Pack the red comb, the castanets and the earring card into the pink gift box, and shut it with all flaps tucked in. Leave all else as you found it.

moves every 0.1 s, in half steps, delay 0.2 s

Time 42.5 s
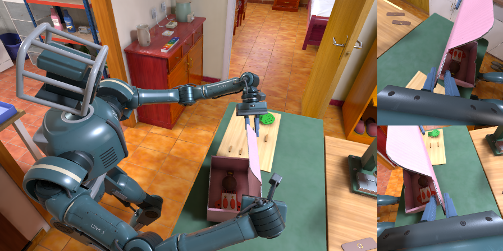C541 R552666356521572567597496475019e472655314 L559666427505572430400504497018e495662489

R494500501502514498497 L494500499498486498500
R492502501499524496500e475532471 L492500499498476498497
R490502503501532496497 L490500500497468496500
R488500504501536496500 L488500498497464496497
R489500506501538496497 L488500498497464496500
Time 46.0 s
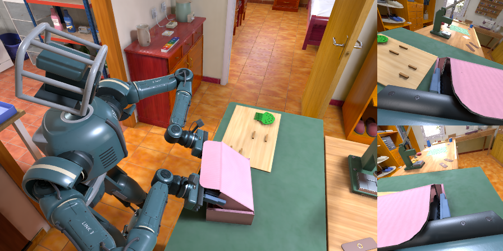C541 R528683366592538489488501401003e463647301 L534684422592538490490499401003e492648501

L502508498503502504519
hold
L502506498501502504500
hold
L498500500
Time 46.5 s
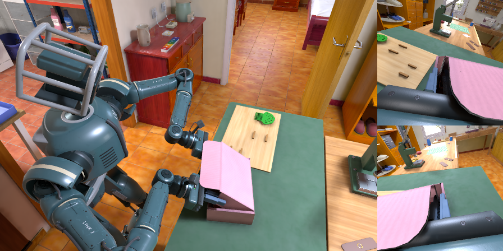C541 R528684366591539490488501401003e463647301 L534685422591539490489500401014e492647500

L484496502501500504500
L469490507501502506500
L460486514501508510500
L461486524504514512500
L479488534504522512500
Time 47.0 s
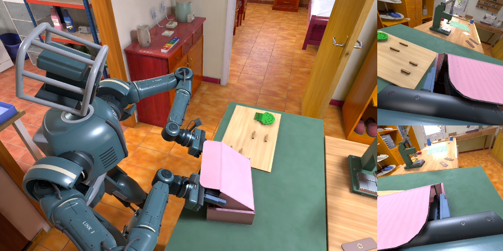C541 R528684366591539490488501401003e463646301 L530684422590542489488500401022e491647501

L498490539504530512500
L506492542504534512500e419480591
L506488538503534510500
L506474525503534508500
L508458513503534508500
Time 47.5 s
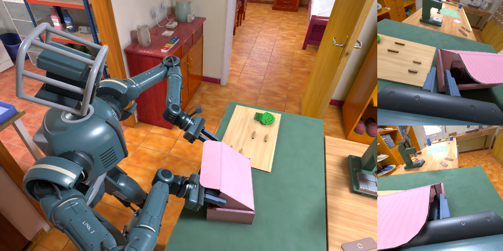C541 R528684366591539490489501401003e463647301 L525680432579553469463501407022e477642521

L512444500503534508500
L513438490505534507500
L510444474505534505500
L506456459503536506500
L501476437503534504500e534468469
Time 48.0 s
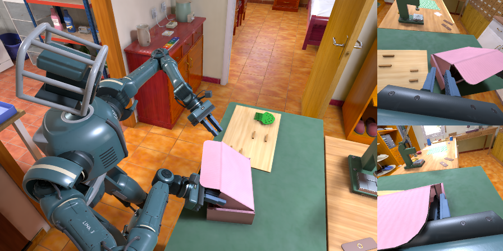C541 R528684366591539490489501401003e463647301 L528667433563559449436500423022e464637531

R502506500499500504519 L499494425503530504500e546472457
L498516444502520502500
L500528472502510500500
R500500500500500500500 L499522492
L498510498
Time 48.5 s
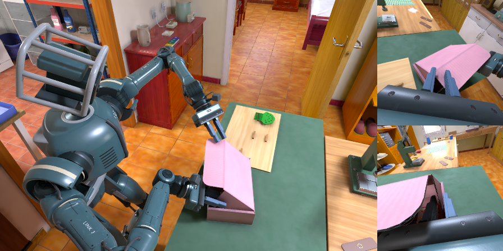C541 R528685366591541490489500401021e463647301 L528664419547561436419500441022e472631523

L498504500500500502500
L500504502
hold
R496500501 L500502500500500500500
R480496503501500504500 L500504500
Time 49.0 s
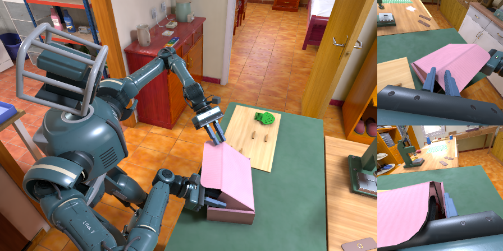C541 R528685366591540490489500401022e463647301 L528666418546562436419500442022e474631522

R464490501501498506500 L498506502
R454486489504494512500 L494510503
R453484471506488515500 L488518502
R466488450511480517500e404478424 L482532501
R480492434513476518500 L476544502
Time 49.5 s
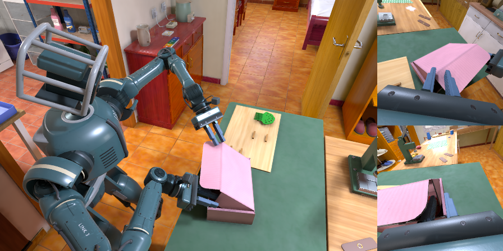C541 R520682365588546493492502400022e460645298 L527667418546561436419500442022e473632523

R488486431517478520500 L474552502
R489474441521484521500 L476556504
R497454464527496518500 L482552503
R502442486529508516500 L490536501
R506440497528518514500 L502502500
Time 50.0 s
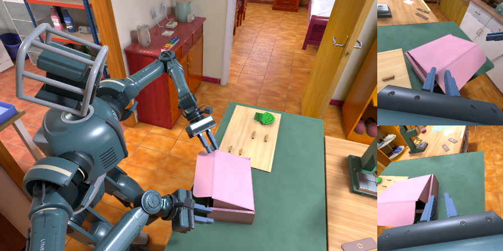C541 R515678350580558515507515401022e431641280 L522678419546561436419500442022e472637525

R507438503526522514500e511470506 L512470500e500478498
R507440507526522514500e515468508 L522444499
R505440509526522514500e518468511 L530434498
R507446517526520512500 L538434494500502500500
R508450527526522512536 L542438496502504498490
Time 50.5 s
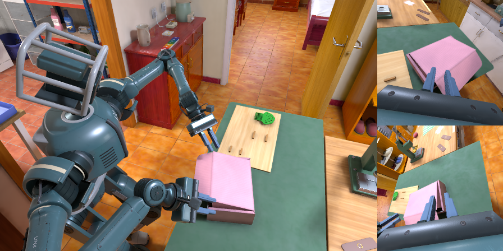C541 R516660349574564521488543410022e429635280 L524674419546562436419500442022e472635524

R510458539526524512500 L548448499503514491500
R510464553526524510500 L553460502504524487500
R512474569524524509500 L561486505506528485500
R513484585524524509500 L565504502508532483500
R513494597523524507500e570462562 L564524496507532481500
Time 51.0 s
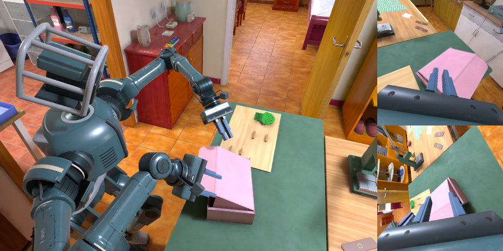C541 R519648360571567521465560428046e439627286 L536660418541560432412506452012e475631521

R512500603523524507500e572464574 L561540489505532481500
R512500605521524507500e571468580 L556552483505532481500
R514500605521524507500e566472587 L556560479507532481500
R512500605523524507500e558476592 L556562479507532481500
R512500603523524507500 L554562480508532483500
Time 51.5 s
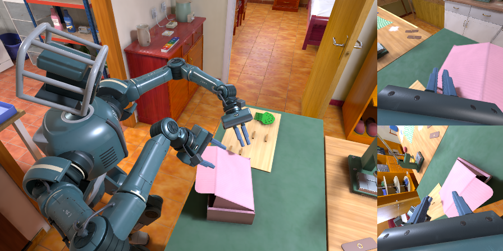C541 R522647386570568519446569451058e458618303 L553669416530559425405524481012e484640512

R511500601521524507500 L552562480508532483500
R510502594519522505500 L546564481507532481500
R507500574515516504500 L534568483507532481500
R505500550510512502500 L520568485506528483500
R504500524506506501500 L508554489506522487500
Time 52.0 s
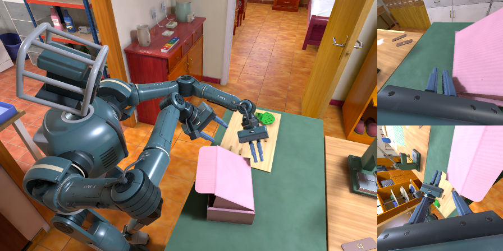C541 R525647413570569517434572478058e471614329 L567686410516560422409539511012e494653495

L501538494505516491500
L499520496
hold
hold
hold
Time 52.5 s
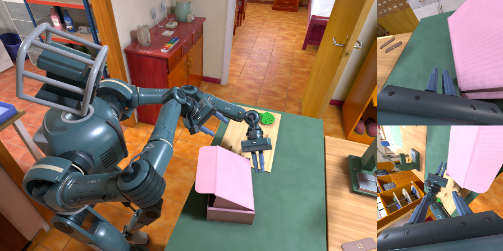C541 R526647418570569517433572483058e473614336 L568697408509562422415546526012e496660485

R490518501 L494500501
R480536503e502506498 L488500502
R474550504e504510497 L486502502
R472556504 L488502502
R470562504e522552499
R469562507e534594499 L496502501
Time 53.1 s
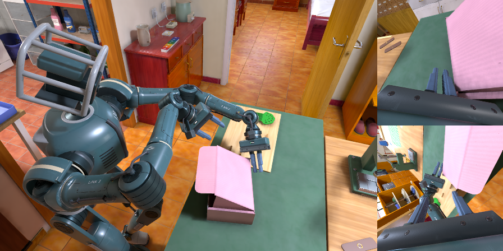C541 R523654418570569517433572483058e474615335 L566697408509562422415546526012e496660488

R477562506502500500500e531606501
R484564502e521600503
R488566502e512586502
R490564501e507574503
R498558500e502556500 Le500498500
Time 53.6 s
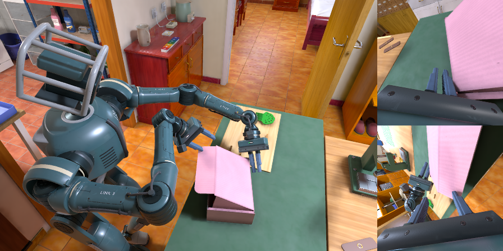C541 R516671419570569517433572483058e480637335 L565698408509562422415546526012e495660489

R506546499e500536498
R512536498e498534500
R516526498e498534498
R522506499e498526500
R526488498e499508496 L500500500
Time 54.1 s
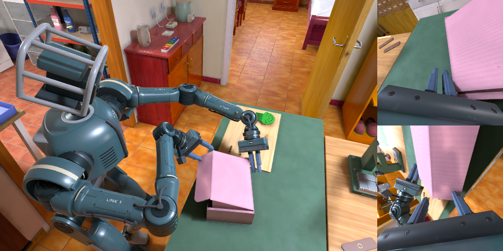C541 R516683419570569517433572483058e481651336 L565698408509562422415546526012e495660489

R532472495e500494500
R534466495e500484500
R538466494e502480498
R538468496
R540474496
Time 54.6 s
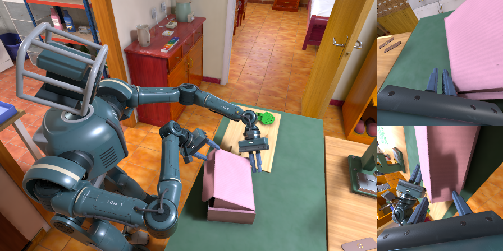C541 R522681419569570517432571483058e481653336 L566698408510562422415546526011e495659489

R538480496
R524490496
hold
hold
hold
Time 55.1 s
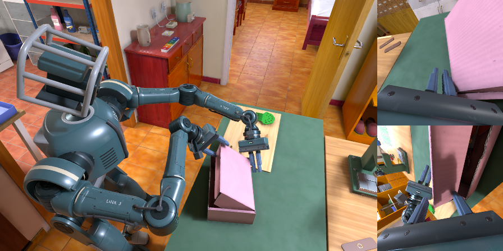C541 R530676418570570517432572483058e481650336 L566697408510562422415546526012e495660489

R500504498500500500491
R495508497500500500477
R490512498
R488516498
R488524498
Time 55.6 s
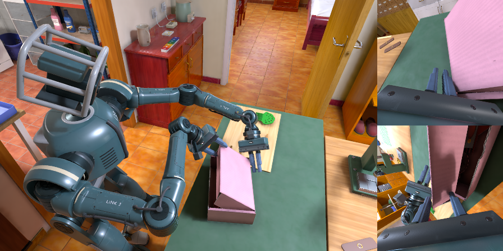C541 R529677418569570518432572484040e481650335 L565697408510562422415546526012e495660489

R490532498
R492536499
R498536498498500502509
R497530496494500515500
R493520495490500528511
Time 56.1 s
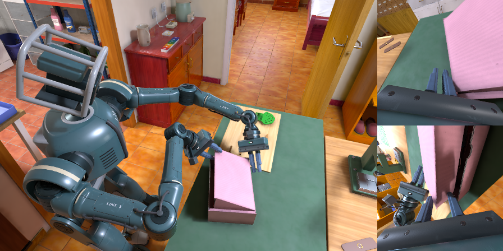C541 R526682418570569518433572484036e481654335 L565697408510562422415546526012e495660489

R489510496489500536500e504482516
R488506498491498536504e505480518
R491504497493498521500
R494504501497500509500
R494512501
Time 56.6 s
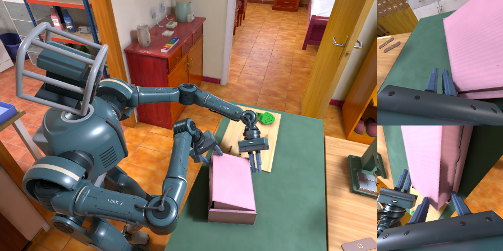C541 R523687417550586513417551479054e481653337 L565698408509562422415546526012e495659489

R492524501
R492530501
R492532501
R494532503
R496528503500498500500
